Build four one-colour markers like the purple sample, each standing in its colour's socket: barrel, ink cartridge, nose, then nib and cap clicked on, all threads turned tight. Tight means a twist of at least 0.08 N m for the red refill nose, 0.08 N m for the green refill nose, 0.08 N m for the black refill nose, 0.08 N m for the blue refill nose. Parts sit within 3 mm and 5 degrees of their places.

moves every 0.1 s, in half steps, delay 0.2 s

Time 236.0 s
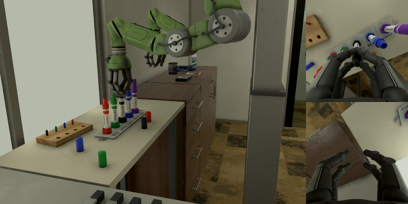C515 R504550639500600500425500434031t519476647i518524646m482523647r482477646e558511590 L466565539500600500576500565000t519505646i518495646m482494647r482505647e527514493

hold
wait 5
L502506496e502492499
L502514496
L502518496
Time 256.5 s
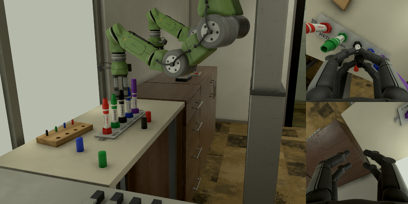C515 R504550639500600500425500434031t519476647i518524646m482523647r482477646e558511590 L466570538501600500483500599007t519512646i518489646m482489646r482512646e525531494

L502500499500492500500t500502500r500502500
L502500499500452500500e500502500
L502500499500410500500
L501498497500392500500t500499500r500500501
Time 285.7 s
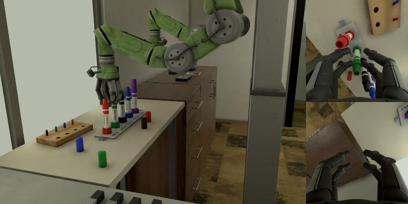C515 R504550639500600500425500434031t519476647i518524646m482523647r482477646e558511589 L457571518500600499429501571031t519523647i518476647m482483646r482517645e526526488

Lm500488499r500512499
hold
Lm500494500r500507500
Lm500501501r500500502
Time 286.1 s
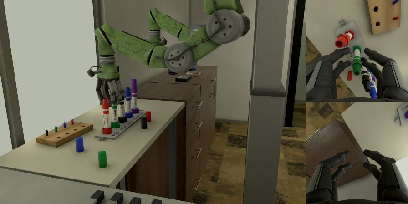C515 R504550639500600500425500434031t519476647i518524646m482523647r482477646e558511589 L457571519500600499429500571033t519524647i518475647m482475645r482525645e526526488

Lr500497502
Lm500504501r500496501
hold
hold
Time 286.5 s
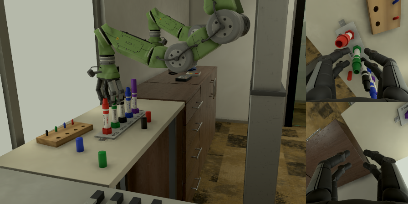C515 R504550639500600500425500434031t519476647i518524646m482523647r482477646e559511589 L457571519500600499430500571033t519524647i518475647m482473646r482527646e526526488

hold
L502484499t500499500i500501500m500501500r500498500
L502468499
L502452499
L501440497
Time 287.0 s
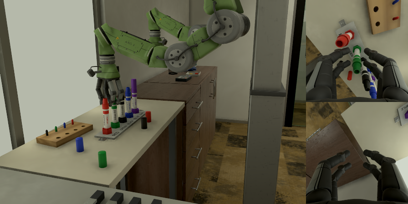C515 R504550639500600500425500434031t519476647i518524646m482523647r482477646e558511589 L457570519500600499430500571033t519524647i518475647m482476646r482525646e526525488

L493446492500498500500
L480464486502494499500e480468502
L457486475502478499500e467474503
L434508463500462500500e451488504
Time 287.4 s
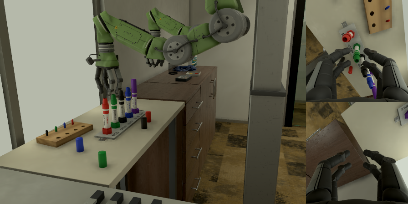C515 R504550639500600500425500434031t519476647i518524646m482523647r482477646e558511589 L457559518500600499429500570031t519523647i518476647m482476646r482523646e524519489

L416528452498446501500e442496500
Re498498501 L404540445498434501500e431500497
L402546442499428503500
L403550444499428503500
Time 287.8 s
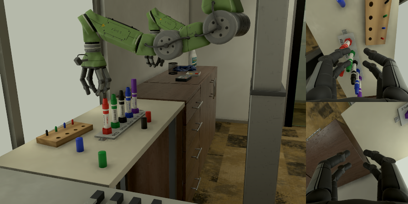C515 R504550639500600500425500434031t519476647i518524646m482523647r482477646e559510589 L443560511501600500413501549031t519523647i518476647m482476646r482523646e514515489

L404552445499428503500
L407552446500428504500
L417548451499436505500
L429544459498448504500
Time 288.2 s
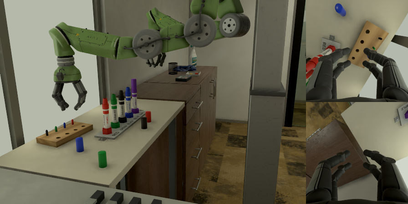C515 R504550639500600500425500434031t519476647i518524646m482523647r482477646e559510589 L421571499502600500400502497031t519523647i518476647m482476646r482523646e496513487

L449534470499466503500
L467524480500482504500
L484518489
L494510494
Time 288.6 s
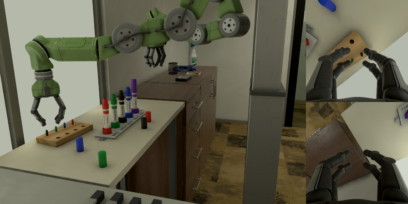C515 R504550639500600500425500434031t519476647i518524646m482523647r482477646e559510589 L406581490502600500409502459031t519523647i518476647m482476646r482523646e481508484

L499504498
hold
hold
hold
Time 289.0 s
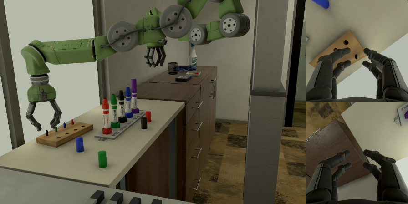C515 R504550639500600500425500434031t519476647i518524646m482523647r482477646e559510589 L403584489500600500410500457031t519523647i518476647m482476646r482523646e479507484

hold
hold
hold
L504498502
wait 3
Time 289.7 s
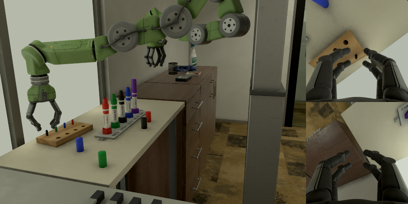C515 R504550639500600500425500434031t519476647i518524646m482523647r482477646e559510589 L403584489500600500410500457031t519523647i518476647m482476646r482523646e479508484

L504510500
L507524500500498500500
L504530500
L503526501
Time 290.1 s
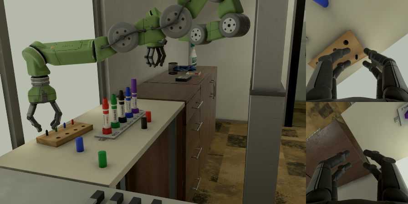C515 R504550639500600500425500434031t519476647i518524646m482523647r482477646e559510589 L403586489500600500410500457031t519523647i518476647m482476646r482523646e479508484

L502516499
L504510500
hold
hold
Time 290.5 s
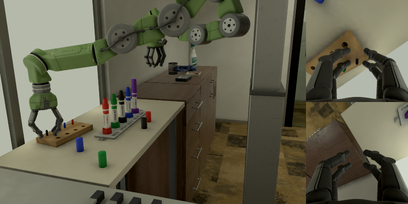C515 R504550639500600500425500434031t519476647i518524646m482523647r482477646e559510589 L403591489500600500410500456031t519523647i518476647m482476646r482523646e478509484

hold
L502498499
L501500497
hold
L502500496
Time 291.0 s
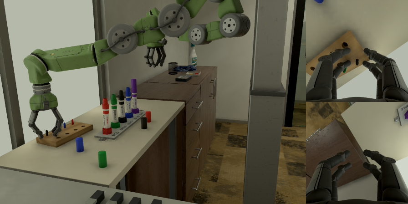C515 R504550639500600500425500434031t519476647i518524646m482523647r482477646e559510589 L403591489500600500410500456031t519523647i518476647m482476646r482523646e478509484

hold
hold
hold
Lm500502501r500498501
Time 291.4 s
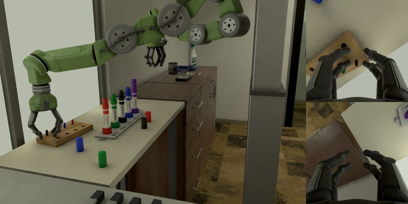C515 R504550639500600500425500434031t519476647i518524646m482523647r482477646e559510589 L403592489500600500410500456031t519523647i518476647m482476646r482523646e478509484

Lm500506499r500494499
hold
Lm500506499r500494499
Lm500506498r500494498
Lm500506498r500494498
Lm500506498r500494498
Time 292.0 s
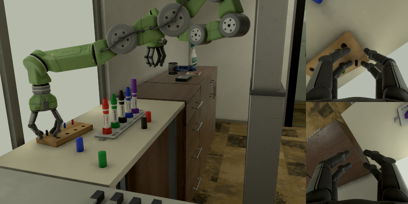C515 R504550639500600500425500434031t519476647i518524646m482523647r482477646e559510589 L403592489500600500410500456031t519523647i518476647m482482646r482518646e478509484

Lm500506498r500494498
Lm500505498r500495498
Lm500505498r500495498
Lm500505498r500495498
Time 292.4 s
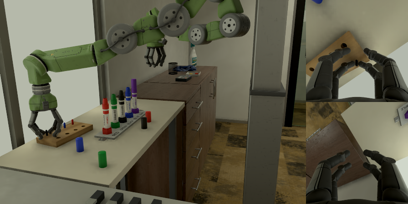C515 R504550639500600500425500434031t519476647i518524646m482523647r482477646e559510589 L403592489500600500410500456031t519523647i518476647m482489644r482511644e478509484

hold
L503494501
L503484501
L502472499
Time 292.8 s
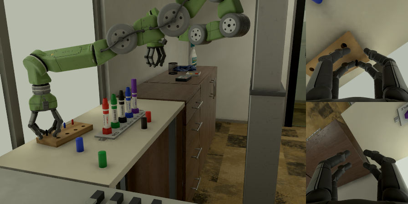C515 R504550639500600500425500434031t519476647i518524646m482523647r482477646e559510589 L403592489500600500410500456031t519523647i518476647m482489643r482510643e478509484

L503460501
L508452502500502500500
L522450513500504500500
L541452527500506500500
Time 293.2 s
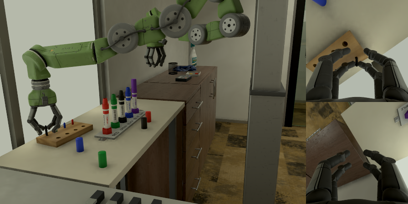C515 R504550639500600500425500434031t519476647i518524646m482523647r482477646e559510589 L403586489500600500410500456031t519523647i518476647m482489643r482510643e479508484

L564450545500514500500
L583448557499520498500
L593450566501524497500
L594452567501526497500
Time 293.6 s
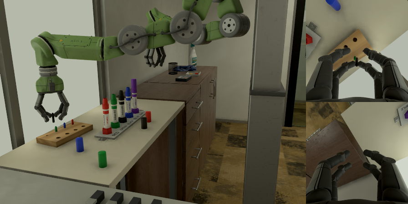C515 R504550639500600500425500434031t519476647i518524646m482523647r482477646e559510589 L411575494499600500408499462031t519523647i518476647m482489643r482510643e489511486

L597454568501526497500
L597456568501526497500
L597458568501526497500
L597460568500526496500
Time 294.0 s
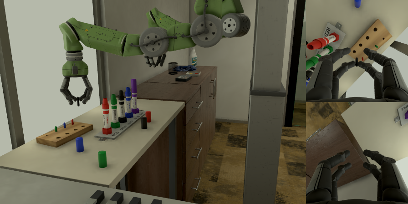C515 R504550639500600500424500434031t519476647i518524646m482523647r482477646e559510589 L431564509498600500402498479031t519523647i518476647m482489643r482510643e506513490

L596462566500524496500
L592466564501522497500
L578476553501518497500
L560486541501512497500
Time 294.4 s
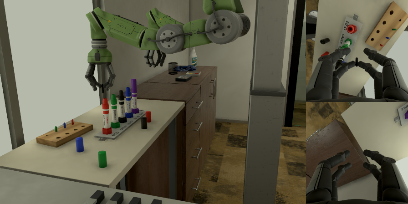C515 R504550639500600500425500434031t519476647i518524646m482523647r482477646e559510589 L452555524499600499400499498031t519523647i518476647m482489643r482510643e521510491

L539500526
L520512514
L508514505
L503510501
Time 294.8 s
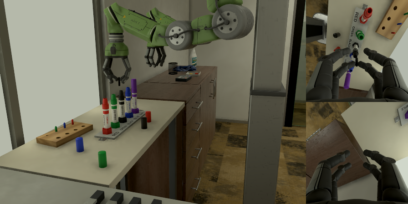C515 R504550639500600500425500434031t519476647i518524646m482523647r482477646e559510589 L465552533499600499400499507031t519523647i518476647m482490643r482510643e528508491

hold
hold
hold
hold
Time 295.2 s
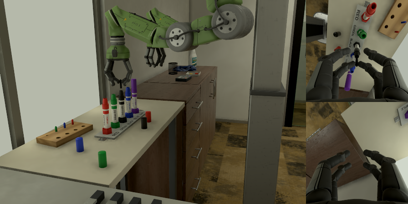C515 R504550639500600500425500434031t519476647i518524646m482523647r482477646e559510589 L466554534500600500400500507031t519523647i518476647m482490643r482510643e528509491

hold
hold
L501500497
hold
L501500497
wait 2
L501506497
L501514495
Re498498501 L501516495e500520500
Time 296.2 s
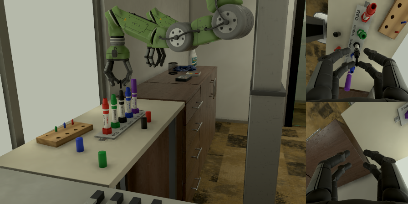C515 R504550639500600500425500434031t519476647i518524646m482523647r482477646e559510589 L466554534500600500400500507031t519523647i518476647m482490643r482510643e528509491

L501518497
L502518499
L502516499
L502514499
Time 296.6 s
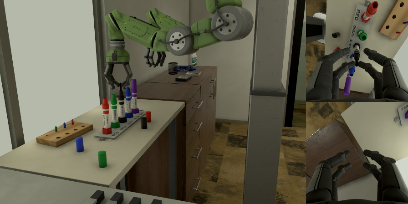C515 R504550639500600500424500434031t519476647i518524646m482523647r482477646e559510589 L466558533500600500400500507031t519523647i518476647m482490643r482510643e528513491

L502508499
hold
hold
L501500497
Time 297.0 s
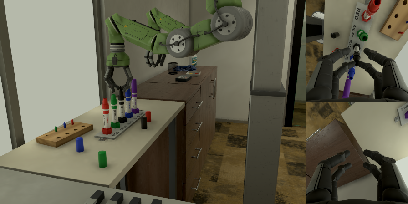C515 R504550639500600500425500434031t519476647i518524646m482523647r482477646e559510589 L466561534500600500400500507031t519523647i518476647m482490643r482510643e528514491

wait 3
Lt500496500i500504500m500498500r500502500
hold
Lm500498500r500502500
Lm500498500r500502500
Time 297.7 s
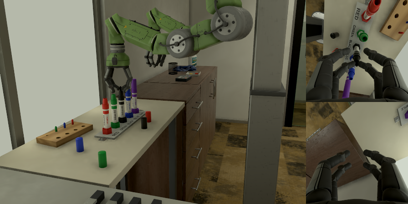C515 R504550639500600500425500434031t519476647i518524646m482523647r482477646e559510589 L466561533500600500400500507030t519522647i518477647m482489643r482510643e528514491

Lm500497500r500503500
Lm500495502r500505502
Lm500495502r500506502
Lr500504502
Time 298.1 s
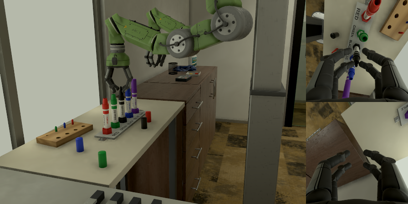C515 R504550639500600500425500434031t519476647i518524646m482523647r482477646e559510589 L466561533500600500400500507024t519519647i518480647m482486643r482513643e528514491

Lm500498501
Lr500501501
Lm500499501r500501501
Lm500499501r500501501
L503500501i500501500m500500501
L502508508
L505518516
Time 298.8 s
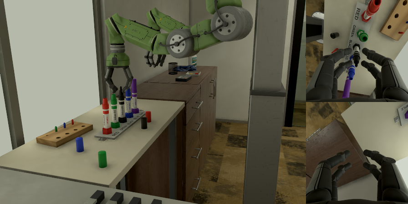C515 R504550639500600500425500434031t519476647i518524646m482523647r482477646e559510589 L466561533500600500400500507024t519519647i518480647m482481646r482519646e528514491

L505528520
L504538519
L502554511
L501568502
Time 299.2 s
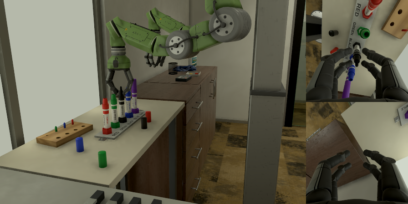C515 R504550639500600500425500434031t519476647i518524646m482523647r482477646e559510589 L466565537500600500400500507023t519519647i518481647m482481647r482520647e528516492

L501562497
L502550496
L502538499
L502530499
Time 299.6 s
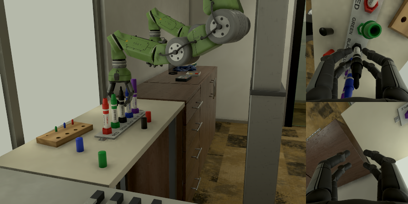C515 R504550639500600500425500434031t519476647i518524646m482523647r482477646e559510589 L466579538500600499400500507023t519519647i518481647m482481647r482520647e528522492

L503528498
L504534495
L506534494
L508534493
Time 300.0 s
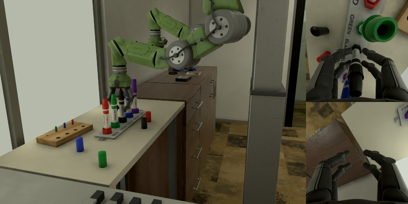C515 R504550639500600500425500434031t519476647i518524646m482523647r482477646e559510589 L466583539499600501400499507023t519519647i518481647m482481647r482520647e528524492

hold
hold
L508520493
L508502493
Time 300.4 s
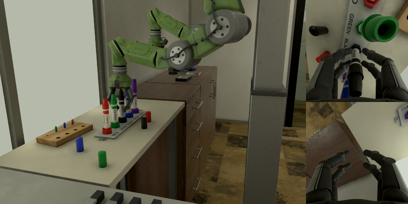C515 R504550639500600500425500434031t519476647i518524646m482523647r482477646e559510589 L465583539498600501400498507023t519519647i518481647m482481647r482520647e528524492

L506466494
L503426498
L502396499
L505390497
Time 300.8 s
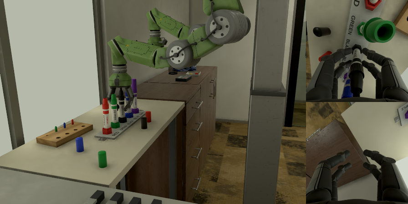C515 R504550639500600500425500434031t519476647i518524646m482523647r482477646e559510589 L466581538500600500400500507023t519519647i518481647m482481647r482520647e528523492

L501404495e486458508
L492428491499498498500e484474508
L472458480499494498500e476484507
L452484466499490498500e472492503
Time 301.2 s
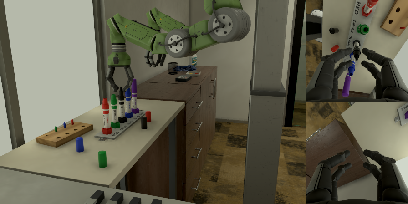C515 R504550639500600500424500434031t519476647i518524646m482523647r482477646e559510589 L466559538499600500400499507023t519519647i518481647m482481647r482520647e527514493

L431510450500484500500e462498499
L415528439500478500500
L409538433500476500500
L408542432499474503500
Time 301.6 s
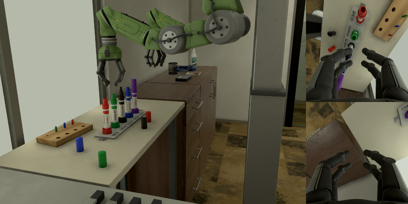C515 R504550639500600500425500434031t519476647i518524646m482523647r482477646e559510589 L456555531500600500400500500023t519519647i518481647m482481647r482520647e520512494

L406542433499474503500
L406542433499474503500
L406542433500474504500
L407544434500474504500
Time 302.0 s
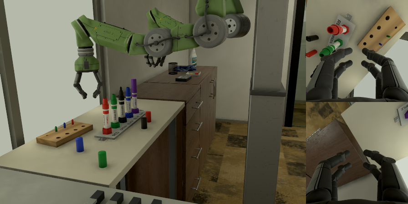C515 R504550639500600500425500434031t519476647i518524646m482523647r482477646e559510589 L435564517502600500402502480023t519519647i518481647m482481647r482520647e507513493

L419546441499478503500
L434548451499482503500
L457544467499488505500
L478538483499492505500
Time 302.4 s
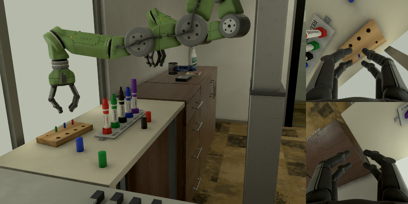C515 R504550639500600500425500434031t519476647i518524646m482523647r482477646e559510589 L415574503502600500407502463023t519519647i518481647m482481647r482520647e490512489

L493528492
L499516498
hold
L503500501
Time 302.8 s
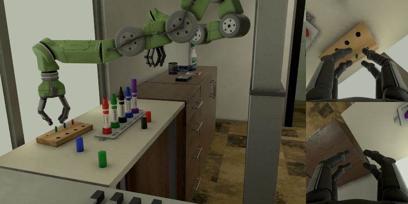C515 R504550639500600500425500434031t519476647i518524646m482523647r482477646e559510589 L408583498501600500410501456023t519519647i518481647m482481647r482520647e485512488

hold
hold
hold
hold
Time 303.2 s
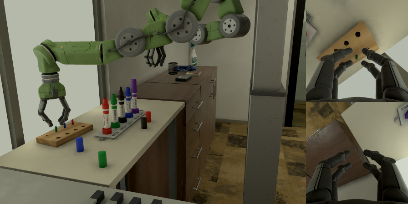C515 R504550639500600500425500434031t519476647i518524646m482523647r482477646e559510589 L408584498500600500410500456023t519519647i518481647m482481647r482520647e485512488

hold
L503498501
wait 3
L503512501
L501526502
L503530501
L503526501
